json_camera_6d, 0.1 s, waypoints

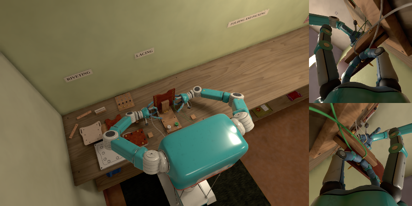R 144 4 1506, -90 43 -5, -18 -48 -86, 0, tips 0 -6 111, 80 0 120, 0 7 111, -79 0 120. L 22 52 1482, 93 -26 27, -7 59 81, 0, tips 0 6 111, 80 0 119, 0 -6 111, -80 0 120. Base. Camera 1379, -5 -54 -84
{"right": {"position": [0.144, 0.004, 1.506], "rotation": [0.392, 0.763, -0.515, -0.183, -0.484, -0.856], "gripper": 0.000, "thumb": [0.000, -0.006, 0.111], "index": [0.080, 0.000, 0.120], "middle": [0.000, 0.007, 0.111], "ring": [-0.079, 0.000, 0.120]}, "left": {"position": [0.022, 0.052, 1.482], "rotation": [0.369, 0.768, -0.524, -0.075, 0.586, 0.807], "gripper": 0.000, "thumb": [0.000, 0.006, 0.111], "index": [0.080, 0.000, 0.119], "middle": [0.000, -0.006, 0.111], "ring": [-0.080, 0.000, 0.120]}, "base": [0.000, 0.000, 0.000]}

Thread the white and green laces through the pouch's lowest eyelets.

{"right": {"position": [0.144, 0.004, 1.506], "rotation": [0.391, 0.763, -0.514, -0.187, -0.481, -0.857], "gripper": 0.008, "thumb": [0.000, -0.011, 0.111], "index": [0.080, 0.000, 0.119], "middle": [0.000, 0.012, 0.111], "ring": [-0.079, 0.000, 0.120]}, "left": {"position": [0.022, 0.052, 1.483], "rotation": [0.366, 0.769, -0.525, -0.082, 0.588, 0.804], "gripper": 0.007, "thumb": [0.000, 0.011, 0.111], "index": [0.081, 0.000, 0.119], "middle": [0.000, -0.011, 0.111], "ring": [-0.080, 0.000, 0.119]}, "base": [0.000, 0.000, 0.000]}
